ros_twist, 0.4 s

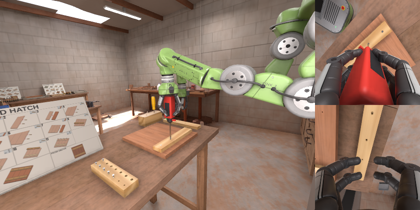R 598 -245 108, 0 0 -100, 0 -100 0, 24, tips 18 -20 130, 18 20 131, -18 20 131, -18 -20 131. L 554 79 175, -1 -3 -100, 85 53 -3, 18, tips 20 16 144, 18 -18 145, -18 -17 145, -18 18 145. Base. Camera 288 699 364, 46 -86 -21, -89 -46 -6

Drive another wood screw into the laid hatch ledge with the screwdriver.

right_twist: {linear: {x: 0.000, y: 0.000, z: 0.000}, angular: {x: 0.00, y: 0.00, z: 0.00}}
right_gripper: {position: 0.024}
right_thumb: {thumb_x: 0.000, thumb_y: 0.000, thumb_z: 0.000}
right_index: {index_x: 0.000, index_y: 0.000, index_z: 0.000}
right_middle: {middle_x: 0.000, middle_y: 0.000, middle_z: 0.000}
right_ring: {ring_x: 0.000, ring_y: 0.000, ring_z: 0.000}
left_twist: {linear: {x: 0.001, y: -0.002, z: -0.004}, angular: {x: 0.00, y: 0.00, z: 0.00}}
left_gripper: {position: 0.004}
left_thumb: {thumb_x: 0.000, thumb_y: 0.000, thumb_z: 0.000}
left_index: {index_x: 0.000, index_y: 0.000, index_z: 0.000}
left_middle: {middle_x: 0.000, middle_y: 0.000, middle_z: 0.000}
left_ring: {ring_x: 0.000, ring_y: 0.000, ring_z: 0.000}
cmd_vel: {linear: {x: 0.000, y: 0.000}, angular: {z: 0.000}}
